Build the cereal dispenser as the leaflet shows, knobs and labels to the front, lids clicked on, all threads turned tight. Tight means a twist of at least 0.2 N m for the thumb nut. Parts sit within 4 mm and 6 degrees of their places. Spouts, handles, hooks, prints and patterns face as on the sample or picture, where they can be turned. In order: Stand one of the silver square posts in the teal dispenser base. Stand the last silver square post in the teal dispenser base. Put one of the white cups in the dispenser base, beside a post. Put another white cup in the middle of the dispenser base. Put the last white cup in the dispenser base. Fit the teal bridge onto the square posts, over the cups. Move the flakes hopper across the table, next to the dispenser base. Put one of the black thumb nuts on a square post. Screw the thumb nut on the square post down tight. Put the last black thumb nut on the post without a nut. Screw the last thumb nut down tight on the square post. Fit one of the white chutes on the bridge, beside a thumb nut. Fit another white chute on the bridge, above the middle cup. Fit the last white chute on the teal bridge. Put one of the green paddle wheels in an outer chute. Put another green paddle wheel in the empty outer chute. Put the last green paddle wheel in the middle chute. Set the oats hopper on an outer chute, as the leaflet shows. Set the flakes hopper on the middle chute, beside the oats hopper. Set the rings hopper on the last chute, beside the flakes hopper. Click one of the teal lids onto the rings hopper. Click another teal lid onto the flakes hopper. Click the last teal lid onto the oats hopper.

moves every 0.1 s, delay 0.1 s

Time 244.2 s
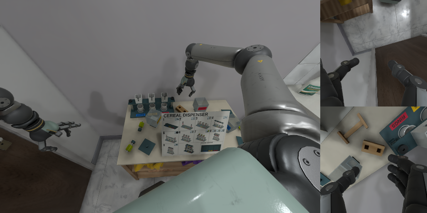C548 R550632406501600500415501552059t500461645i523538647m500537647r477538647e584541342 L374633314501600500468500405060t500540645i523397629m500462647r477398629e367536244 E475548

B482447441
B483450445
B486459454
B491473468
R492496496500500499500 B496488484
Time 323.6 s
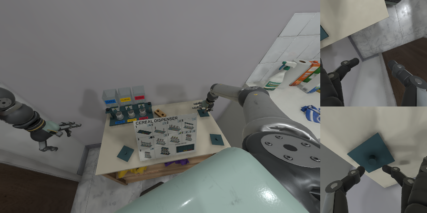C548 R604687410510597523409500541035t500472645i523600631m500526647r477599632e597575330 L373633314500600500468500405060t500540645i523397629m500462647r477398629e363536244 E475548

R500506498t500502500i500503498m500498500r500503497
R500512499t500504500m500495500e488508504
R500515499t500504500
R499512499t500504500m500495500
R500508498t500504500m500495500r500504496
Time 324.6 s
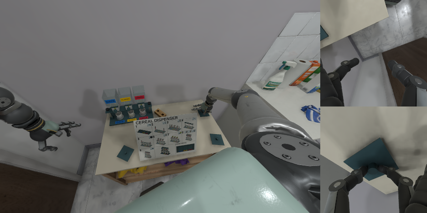C548 R604694411510597523409500542019t500479645i523603629m500516647r477598633e592580332 L373632314500600500468500405060t500540645i523397629m500462647r477398629e364536244 E475548

Rt500501500m500498499
Rt500506498i500497502m500490496r500503497
Rt500512495i500494505m500482491r500499500
Rt500515494i500494505m500477489r500497503
Ri500494505m500478490r500496503
Ri500494505r500496503
Ri500493505r500496503
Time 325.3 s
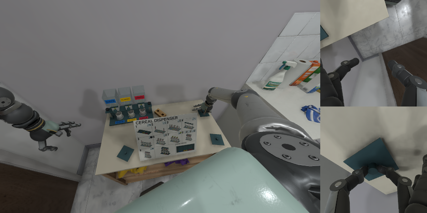C548 R604694410511597523409500542015t500481644i523596634m500514646r477594637e592580332 L373632314500600500468500405060t500540645i523397629m500462647r477398629e364536244 E475548

Ri500493504r500496503
R499499498i500493504
R498493498i500493504
R493484498500499501500i500493504
R479475498499494501500t500512496i500493504m500482492
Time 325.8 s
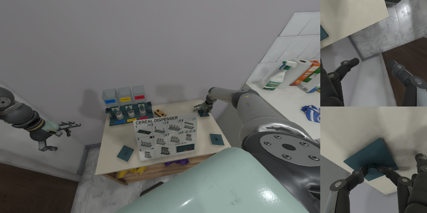C548 R603693410510597523409500541015t500481644i523586641m500514646r477589640e593579332 L373632314500600500468500405060t500540645i523397629m500462647r477398629e364536244 E475548

R465470497498489500500t500507498i500494503m500488496
R457469497498487500500t500506498m500491497
R453468498498486500500t500506498i500497501
R454469498498486500500t500507498m500489496
R453468498498486500500t500508497m500486494e491482509
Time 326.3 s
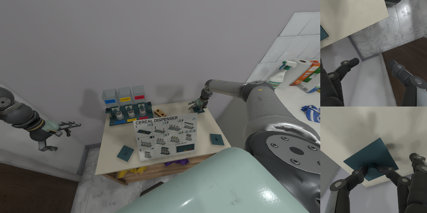C548 R585679410506597522403500523016t500481644i523578645m500515646r477589640e598569332 L373632314500600500468500405060t500540645i523397629m500462647r477398629e363536244 E475548

R454468498498486500500t500506498m500490496e488483510
R454468498498486500500
R454469497498486500500
R454469498498486500500
R453468498499486500500
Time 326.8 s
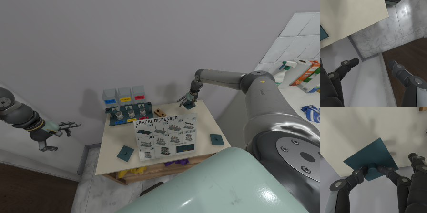C548 R560662410500598520400501497016t500481645i523577645m500514646r477589640e594560336 L373632314500600500468500405060t500540645i523397629m500462647r477398629e364536244 E475548

R453468498499486501500
R454469498499486501500
R453468498499486501500
R454468498499486500500
R454468498499486500500e468484511 Le501500503
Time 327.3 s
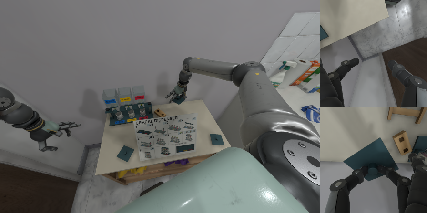C548 R535645409494598517404500470016t500481645i523577645m500514646r477589640e584554341 L373632314500600500468500405060t500540645i523397629m500462647r477398629e364536244 E475548

R454469498500486501500e468482509
R454469498500486501500e465483508
R454468497500486501500e464479506
R454468497500485501500e460480505
R454468498501485501500e460477502
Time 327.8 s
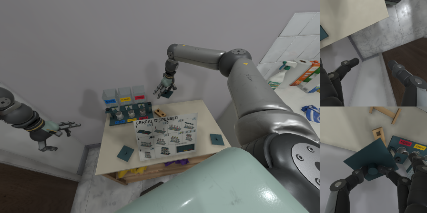C548 R510629409489598515416498446016t500481645i523577645m500514646r477589640e568544345 L373632314500600500468500405060t500540645i523397629m500462647r477398629e364536244 E475548

R454469498501486501500e457478500
R454469498501485501500e455483498
R454472498501485502500e454487496
R452476498501483502500
R451481498502481502500
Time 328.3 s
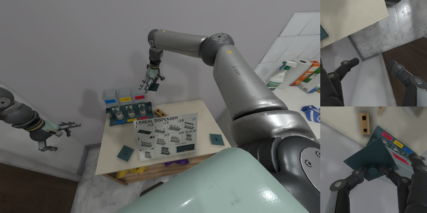C548 R484613409483598512434498425016t500481645i523577645m500514646r477589640e547533345 L373632314500600500468500405060t500540645i523397629m500462647r477398629e364536244 E475548

R454494498503479502500
R461507498503479503500
R477515498502485503500t500507498m500489496
R494516498502492502500
R502510499t500506498m500490497
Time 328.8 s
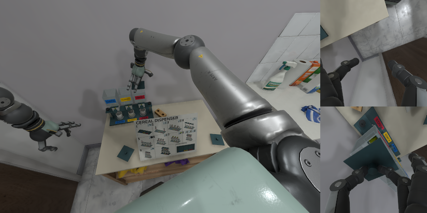C548 R462611409476597508464499407016t500481645i523577645m500514646r477589640e525535342 L374632314500600500468500405060t500540645i523397629m500462647r477398629e365536244 E475548

R504502499500499500500
hold
hold
R501503496500500499500
R502508495499499499500
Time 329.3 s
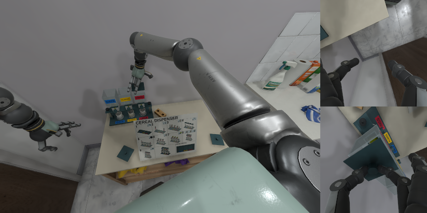C548 R461614409475597508468500405016t500481645i523577645m500514647r477589640e525536342 L373632314500600500468500405060t500540645i523397629m500462647r477398629e364536244 E475548

R503510496
R503510498
R503509498
R502508498
R502509497t500507498m500489496
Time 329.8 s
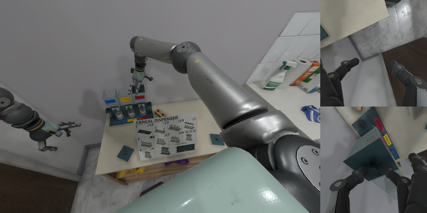C548 R461619408476597507469499405016t500481645i523577645m500514647r477589640e524539342 L373632314500600500468500405060t500540645i523397629m500462647r477398629e364536244 E475548

R502512497t500509497m500487494
R502514498t500510497m500485494
R502516498t500511496m500482492
R502516497498500499500t500512496m500480492
R502515497t500514495m500478490
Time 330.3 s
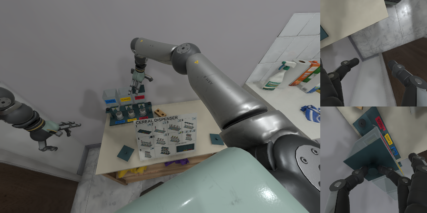C548 R461619410475597509468500405015t500481644i523577645m500514646r477589640e523540343 L373632314500600500468500405060t500540645i523397629m500462647r477398629e364536245 E475548

R502509497
R502503496
R502499497
R502497497
R502496496
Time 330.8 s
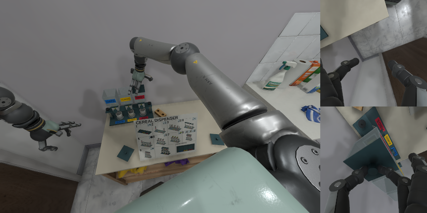C548 R461619409477597507468500405015t500481644i523577645m500514646r477589640e523539342 L373632314500600500468500405060t500540645i523397629m500462647r477398629e364536244 E475548

Rt500512496m500482492
Rt500507498m500488496
Rt500506499m500490497
hold
hold
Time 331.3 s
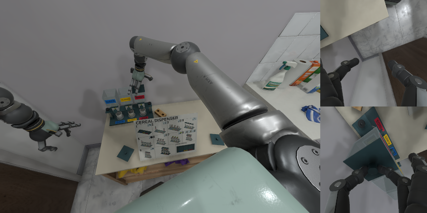C548 R461618408477597507468499405016t500481644i523577645m500514646r477589640e523539342 L373632314500600500468500405060t500540645i523397629m500462647r477398629e364536244 E475548

R503500497
R505500497
hold
hold
R502499497
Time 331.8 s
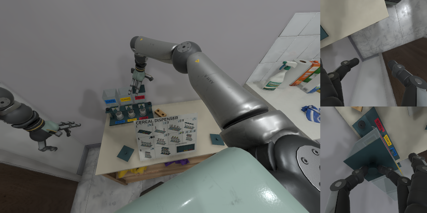C548 R462619408477597507468499405016t500481645i523577645m500514647r477589640e524539342 L373632314500600500468500405060t500540645i523397629m500462647r477398629e364536244 E475548

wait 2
Rt500505498m500491497
Rt500502499m500497499
Rt500499500m500501500
hold
Rt500499500m500501500
Rt500499500
Rt500497500m500502500
Rt500495500i500507497m500506500r500504497
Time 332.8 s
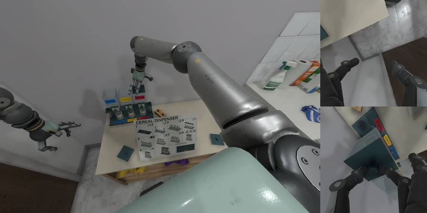C548 R462619408476597507468499405020t500479645i523577645m500517647r477589640e524539342 L373632314500600500468500405060t500540645i523397629m500462647r477398629e364536244 E475548

Ri500514492r500506495
Rt500498500i500514492r500505496
Ri500513491r500511492
Rt500501500i500511492r500510492
Ri500509494r500508494
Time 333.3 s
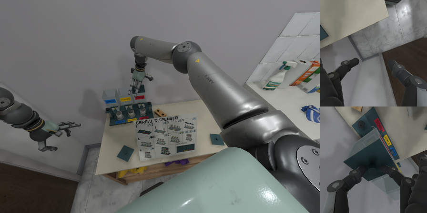C548 R462619408476597507468499405030t500475645i523591637m500522647r477591638e524539342 L373632314500600500468500405060t500540645i523397629m500462647r477398629e364536244 E475548

R503493498
R504487498i500504497r500504497
R517486498i500502498r500504496
R532491497r500504496
R545501495499501499500t500497500i500502498m500503500
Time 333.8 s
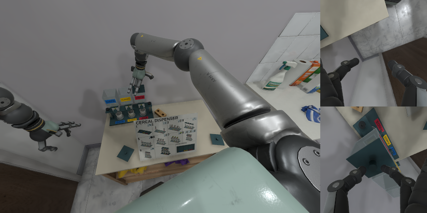C548 R464615408477597507469499405029t500475645i523601630m500523647r477599632e528536343 L374632314500600500468500405060t500540645i523397629m500462647r477398629e365536244 E475548

R551513493498502498500r500502498
R551519492498503498500
R550520492499503498500
R550520491499502498500
R549519491499502499500r500503498e539506498
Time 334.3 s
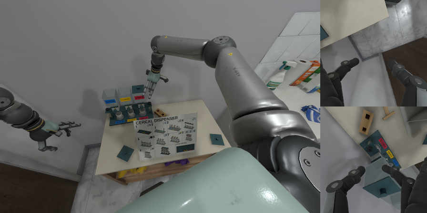C548 R489621405480598506465498406034t500473645i523601631m500525647r477597634e554536346 L373632314500600500468500405060t500540645i523397629m500462647r477398629e364536244 E475548

R550519491499503498500m500500499
R550519491499503498500r500504496
R550520491498502498500r500504496
R549520491498502498500r500503497
R549520490499503498500
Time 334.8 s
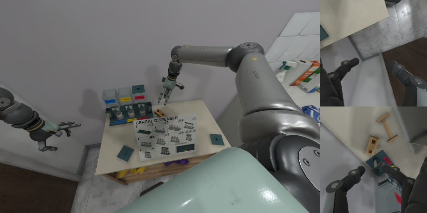C548 R516632400483598505461498408035t500473645i523601631m500525646r477600631e576540343 L373632314500600500468500405060t500540645i523397629m500462647r477398629e364536244 E475548

R549520488499503498500
R549521486499503498500
R547521485499503498500
R547521484500503498500e525505486
R545520482500502498500e524505485
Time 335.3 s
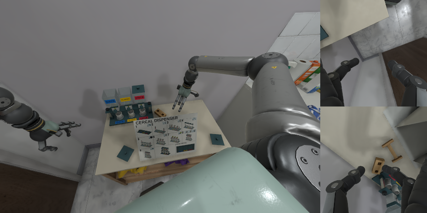C548 R542644394487599504455497411035t500473645i523601631m500525646r477602629e595546336 L373632314500600500468500405060t500540645i523397629m500462647r477398629e364536244 E475548

R544520480499502498500
R544522477499503498500
R542522476499503498500
R542523473499503498500
R539522472499503498500
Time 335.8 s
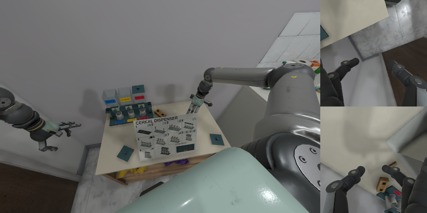C548 R566656383491600503451498413035t500473645i523601631m500525646r477602629e609550325 L373632314500600500468500405060t500540645i523397629m500462647r477398629e364536244 E475548

R537522469499502497500
R536521468500502497500
R535521466500503498500
R534522465500503498500
R533522464499503498500
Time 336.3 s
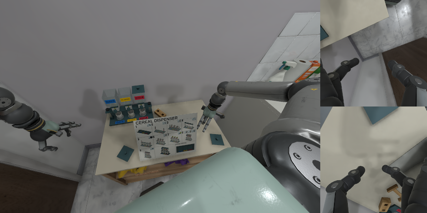C548 R586669366495600502447499415035t500473645i523601631m500525646r477602629e621554312 L373632314500600500468500405060t500540645i523397629m500462647r477398629e364536244 E475548

R533522464499503498500
R534522465500502498500
R534522467500502498500
R532521472
R525517481500501499500
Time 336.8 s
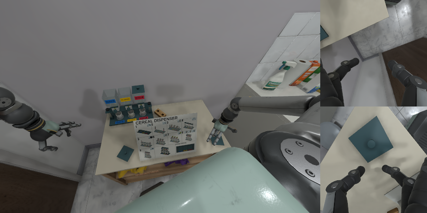C548 R604682348499600501443500418035t500473645i523601631m500525646r477602629e629556300 L373632314500600500468500405060t500540645i523397629m500462647r477398629e363536245 E475548

R517511490
R508504496
hold
hold
hold
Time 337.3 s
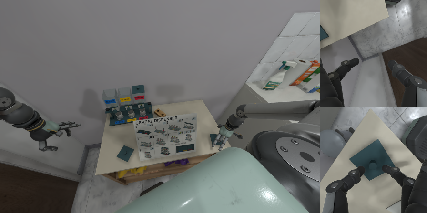C548 R613688343500600501442500418035t500473645i523601631m500525646r477602629e630556297 L373632314500600500468500405060t500540645i523397629m500462647r477398629e363536245 E475548

hold
hold
R498499500
R497499500
hold
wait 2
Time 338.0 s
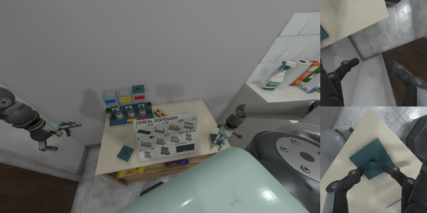C548 R612687343500600501442500418035t500473645i523601631m500525646r477602629e629556298 L373632314500600500468500405060t500540645i523397629m500462647r477398629e363536245 E475548

R499505500t500503500i500502498m500498500
R499512500t500506500m500496500
R499516500m500496500
R500515500500501500500t500506500i500502498m500496500
R500508500500501500500t500506500m500496500e494506507
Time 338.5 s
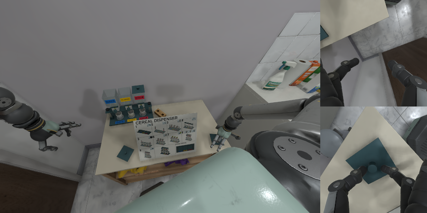C548 R612693343500600501442500419027t500477645i523600631m500522646r477602629e627558302 L373632314500600500468500405060t500540645i523397629m500462647r477398629e363536245 E475548

Rt500506500m500496500e498504501
R500500498t500505500m500496500
R500500498t500501499m500496500
Rt500501499m500499500
Rt500507497i500502499m500492497r500498502
R500499498t500513496i500498501m500485494r500495504 L500499499
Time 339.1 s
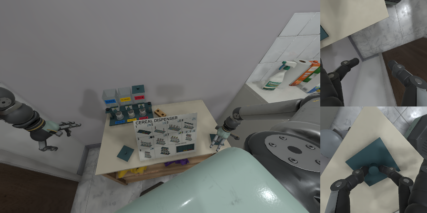C548 R612694344500600501441500419018t500481645i523600632m500517647r477602629e626559303 L373632314500600500468500405060t500540645i523397629m500462647r477398629e363536245 E475548

R500494498t500516494i500495504m500479491r500494505e499496502 L500494499e500496501
R500486499i500494505r500494505e499487502 L500486498e500487501
R500478500i500494505m500479491r500494505e499481502 L500479498e501480502
R500476499i500493505r500493505e500479501 L499476498e501478502
R500479498i500493505r500493505e499481501 L499479498e501481502
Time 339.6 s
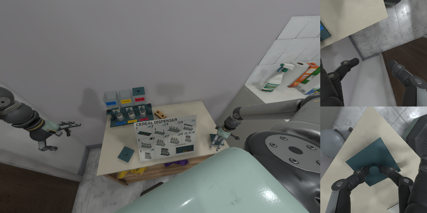C548 R612694344499600500441500419015t500484644i523594636m500516646r477594636e626560303 L373631314500600500468500405060t500540645i523397629m500462647r477398629e363537244 E475548

R499485499i500494504r500493504e498485503 L500486499e501485502
R499493499i500495503r500493504 L500494499
Rr500493504
Ri500497501r500493504
Ri500497501r500494503
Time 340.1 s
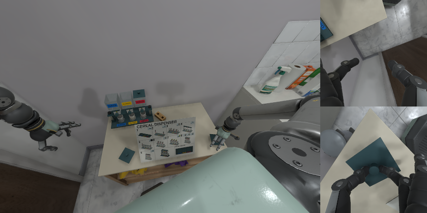C548 R612694343500600500442500419015t500484644i523586642m500516646r477584642e626559303 L373632314500600500468500405060t500540645i523397629m500462647r477398629e364536245 E475548

Ri500496502
R500496499i500495502r500497501
R501490500
R501480502i500496502
R498467507
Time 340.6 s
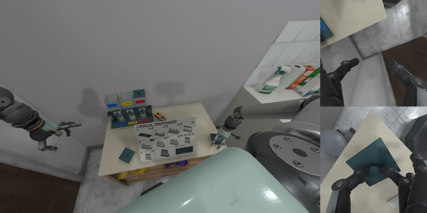C548 R612691344500600500442500419015t500484644i523579644m500516646r477578645e627558302 L373632314500600500468500405060t500540645i523397629m500462647r477398629e363536244 E475548

R494457513
R488454520500499500500
R483455525
R479457529
R476461530
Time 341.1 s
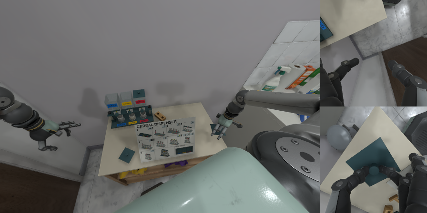C548 R607669354499600501442500418015t500484644i523578645m500516646r477578645e630554296 L373631314500600500468500405060t500540645i523397629m500462647r477398629e363536245 E475548

R474463531
R474464531
R472465531500499500500
R470465531
R469466530
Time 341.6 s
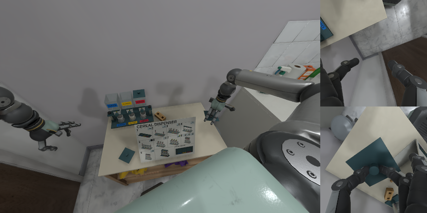C548 R593649372499600500443500418015t500484644i523578645m500516646r477578645e624553307 L373632314500600500468500405060t500540645i523397629m500462647r477398629e363536244 E475548

R466467528
R464468525e471486532 Le501500503
R462469524e468479531
R459469522500499499500e467474529
R457472517e464473527
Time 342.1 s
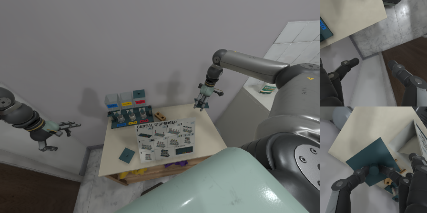C548 R574633387499600500443500418015t500484644i523578645m500516646r477578645e611548323 L373632314500600500468500405060t500540645i523397629m500462647r477398629e363536244 E475548

R454473515e462471524
R452475512e461469520
R452477509e458471518
R451477508500499501500e459478516
R453479507e459481513
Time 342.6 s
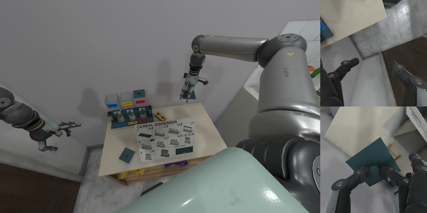C548 R549619395500600500444500417015t500484644i523578645m500516646r477578645e592532335 L373632314500600500468500405060t500540645i523397629m500462647r477398629e364536244 E475548

R458483506e460484511
R471492505e470492508
R484499503
R494501501
R500500500501500500500
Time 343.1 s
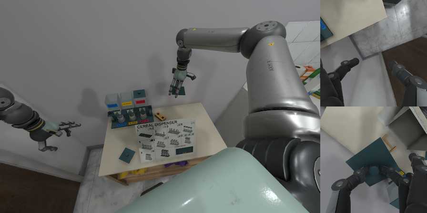C548 R532614398499600500444499417015t500484644i523578645m500516646r477578645e577526340 L373632314500600500468500405060t500540645i523397629m500462647r477398629e364536244 E475548

hold
hold
hold
L500500499
R501499498
R502499498t500513495m500478490
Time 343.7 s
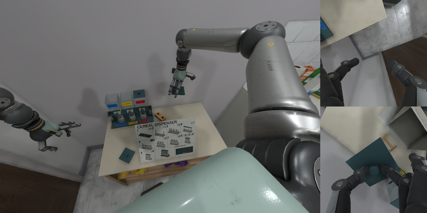C548 R532614399499600500444500417015t500484644i523578645m500516646r477578645e576526340 L373632314500600500468500405060t500540645i523397629m500462647r477398629e364536244 E475548

hold
hold
hold
B501501501
B504509507
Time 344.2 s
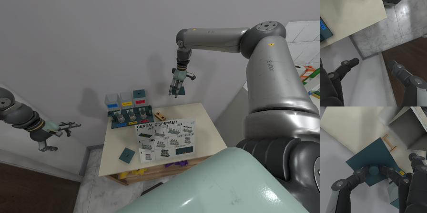C548 R532614398499600500444500417015t500484644i523578645m500516646r477578645e577526340 L373632314500600500468500405060t500540645i523397629m500462647r477398629e364536244 E475548

B508521517
B513535527
B518546536
B521553542
B521555544
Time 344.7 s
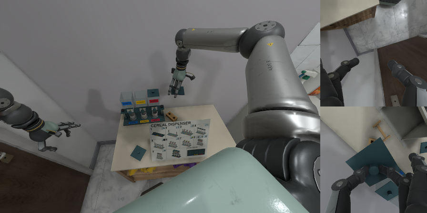C548 R531614398499600500444500417015t500484644i523578645m500516646r477578645e579526338 L371632313500600500468500405060t500540645i523397629m500462647r477398629e365536246 E475548

B520555544
B519550540
B516542534
B512531526
B508520517
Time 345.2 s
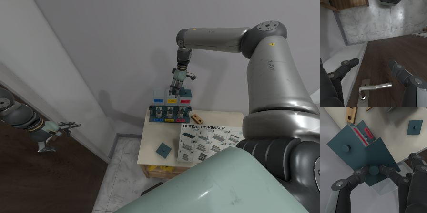C548 R533614398500600501444501417015t500484644i523578645m500516646r477578645e582526339 L374633313501600500468500405060t500540645i523397629m500462647r477398629e368536245 E475548

hold
hold
hold
hold
hold
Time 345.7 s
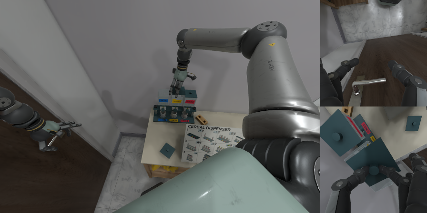C548 R533614398499600500444500417015t500484644i523578645m500516646r477578645e576526339 L373632314500600500468500405060t500540645i523397629m500462647r477398629e363536244 E475548

hold
hold
hold
hold
hold
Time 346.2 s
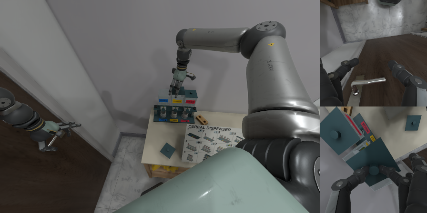C548 R533614398500600500444500417015t500484644i523578645m500516646r477578645e577526340 L373632314500600500468500405060t500540645i523397629m500462647r477398629e364536244 E475548

R502503505
R502507513
R503516522
R504523527500499500500
R503523519
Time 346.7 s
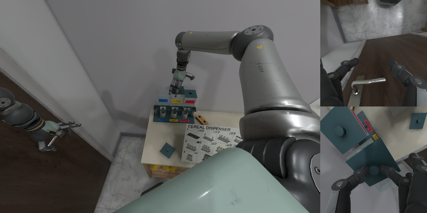C548 R533619406499600500444500417015t500484644i523578645m500516646r477578645e572528342 L373632314500600500468500405060t500540645i523397629m500462647r477398629e364536244 E475548

R502517507
R502508500
hold
hold
R500499498
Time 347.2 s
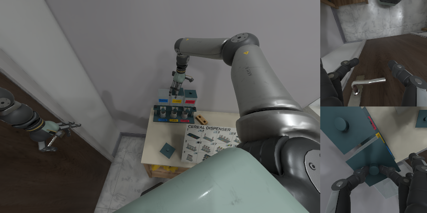C548 R534626410499600500445500417015t500484644i523578645m500516646r477578645e567534344 L373632314500600500468500405060t500540645i523397629m500462647r477398629e364536244 E475548

R499500499
R499504500501500499500
R499507501
R500509500500500499500
R501510499
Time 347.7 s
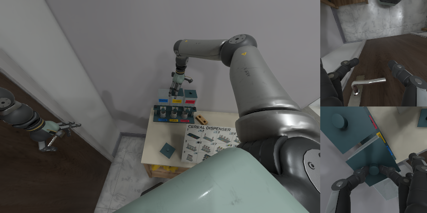C548 R534629410501600501445501417015t500484644i523578645m500516646r477578645e565535345 L373632314500600500468500405060t500540645i523397629m500462647r477398629e364536244 E475548

R501509498
R501507499
R501509498
R501512498
R501513499t500514494m500480491
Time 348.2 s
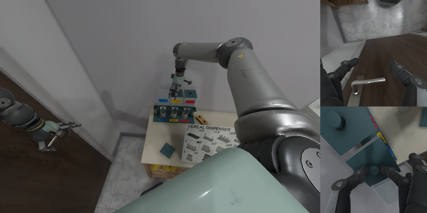C548 R534631411501600502445502417014t500484644i523578645m500516645r477578645e565537346 L373632314500600500468500405060t500540645i523397629m500462647r477398629e364536245 E475548

R501515499
R501515498
hold
R502509498
R502504498
R501501498
